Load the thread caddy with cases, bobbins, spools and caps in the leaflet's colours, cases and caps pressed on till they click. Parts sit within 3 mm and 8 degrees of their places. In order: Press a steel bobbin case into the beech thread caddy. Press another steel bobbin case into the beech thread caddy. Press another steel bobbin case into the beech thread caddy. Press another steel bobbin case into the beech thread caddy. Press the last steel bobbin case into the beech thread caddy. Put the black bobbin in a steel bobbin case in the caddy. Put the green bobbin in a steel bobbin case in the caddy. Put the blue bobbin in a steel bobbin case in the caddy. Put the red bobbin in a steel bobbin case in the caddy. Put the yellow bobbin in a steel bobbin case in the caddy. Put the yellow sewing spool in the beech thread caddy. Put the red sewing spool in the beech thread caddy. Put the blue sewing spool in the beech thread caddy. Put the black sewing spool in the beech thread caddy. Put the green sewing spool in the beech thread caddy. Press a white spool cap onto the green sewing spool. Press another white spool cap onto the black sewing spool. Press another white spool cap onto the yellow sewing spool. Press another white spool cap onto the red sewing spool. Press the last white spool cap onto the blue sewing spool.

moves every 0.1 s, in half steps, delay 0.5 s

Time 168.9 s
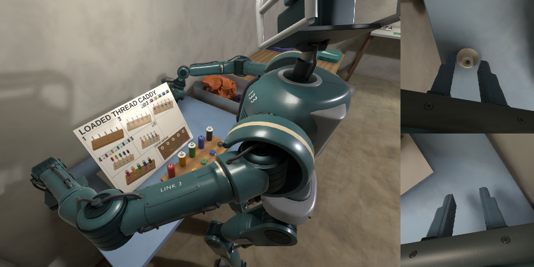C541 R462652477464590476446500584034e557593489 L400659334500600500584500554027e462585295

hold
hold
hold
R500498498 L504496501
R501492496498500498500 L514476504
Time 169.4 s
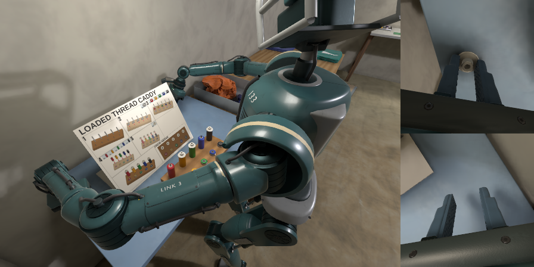C541 R462652477464590476446500584034e557593489 L400661334500600500584500554022e462587295

R501484492499500494500 L525454508
R497478479497500490500 L550444515
R492480469496500487500 L574446522
R483492465496500487500 L583454528
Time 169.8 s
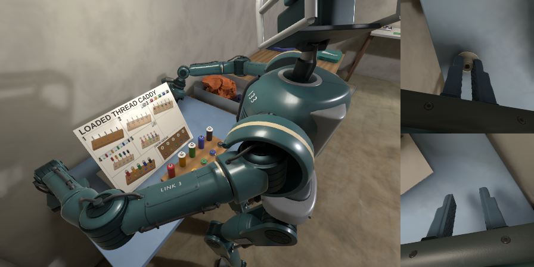C541 R462652477464590476446500584034e557593489 L400661334500600500584500554013e462586295

R477504462498500488500 L586460532e512480469
R469512463 L588464536498500498500e509482479
R466512467500500498500 L587468540e506488487
R464514471 L587468544e500490498
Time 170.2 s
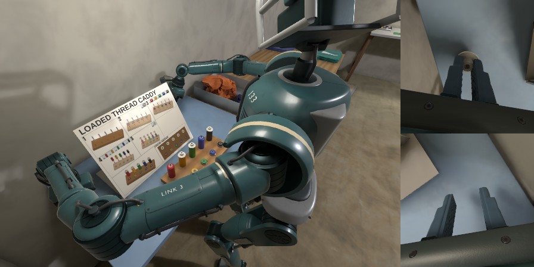C541 R462648474469592475446504584034e553591488 L409652337499600500584501554013e464582286

R459512476 L586470546e497490504
R459512478 L584472550e492490513
R456512480 L582476552
R454512484501500506500 L583476554
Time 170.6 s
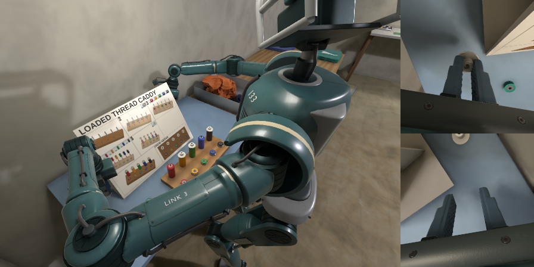C541 R457649467475593474446509584034e546591484 L425644343499600500584501554013e466578281

R454510484503502510500 L581476556
R460514482502502512500 L583482556
R466516483502500514500 L579490553
R478516485504500513500 L566506545
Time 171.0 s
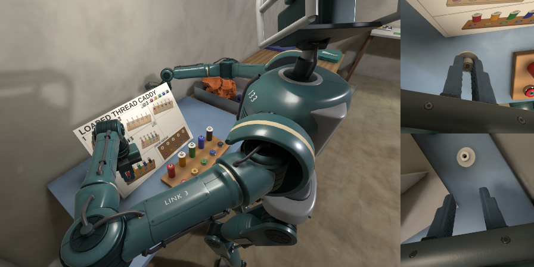C541 R447652461475593474446509584034e535592475 L446636355499600500584501554013e465576283

R492514487503500508500 L550518533e489502539
R499508492 L526516518e495504524
Le499502508
R500500500 L502500500
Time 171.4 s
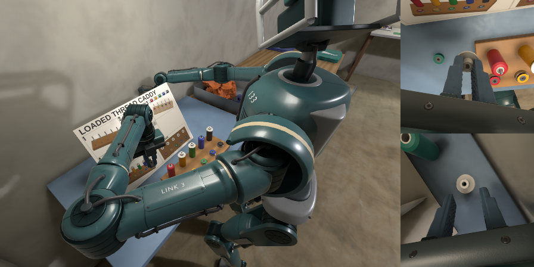C541 R439654457470592475446505584034e530593470 L462632366500600500584500554013e462576290

hold
L500500498
R500504498 L506506485
R502508498 L514512472
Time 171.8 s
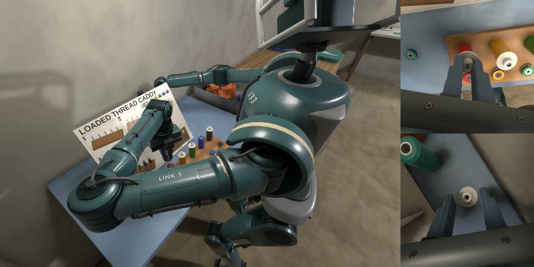C541 R436657455464590476446500584034e530596469 L473634373500600500584500554013e460577299

R502510498 L511514477
R500508500 L503514492
R500508500 L500516500
R502506498 L500518500
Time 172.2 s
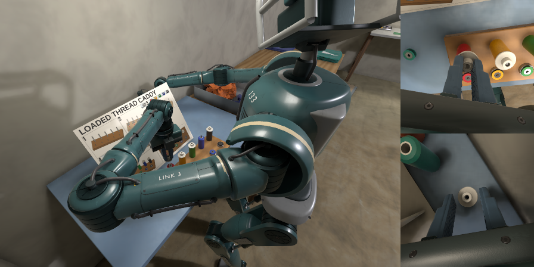C541 R436657455464590476446500584034e531596469 L473634373500600500584500554013e460577298

R502506498 L500520500
R500510500500502500489 L500518500
R498512500 L500508500
R498512500500500500500 L500500500
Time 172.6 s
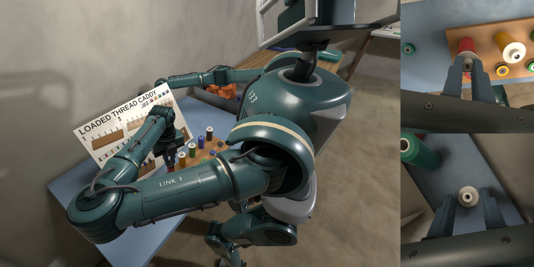C541 R436659454464590476446500584034e531597469 L475637369500600500584500554013e461578295

L500498500
hold
hold
hold
